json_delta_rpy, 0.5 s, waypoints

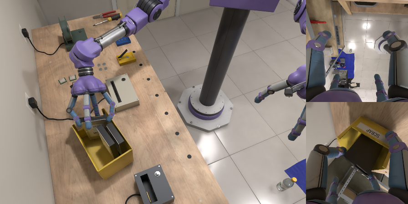R 878 -572 1024, 71 28 -64, -37 93 0, 95, tips 0 -56 178, 116 0 177, -1 58 178, -116 0 177. L 780 132 1177, 0 2 -100, -15 -99 -2, 195, tips 0 110 179, 110 0 179, 0 -110 179, -110 0 179. Camera 1273 -239 1787, -57 -12 -81, -20 98 -1

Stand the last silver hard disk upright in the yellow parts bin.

{"right": {"position": {"x": 0.2, "y": 0.1, "z": -3.9}, "rotation": {"roll": 0.0, "pitch": 0.0, "yaw": -0.1}, "grip": 0.48, "thumb": {"thumb_x": 0.0, "thumb_y": -1.5, "thumb_z": 0.0}, "index": {"index_x": 0.4, "index_y": 0.0, "index_z": -0.4}, "middle": {"middle_x": 0.3, "middle_y": 1.1, "middle_z": 0.0}, "ring": {"ring_x": -0.5, "ring_y": 0.0, "ring_z": -0.8}}, "left": {"position": {"x": -0.1, "y": 0.1, "z": 0.2}}}
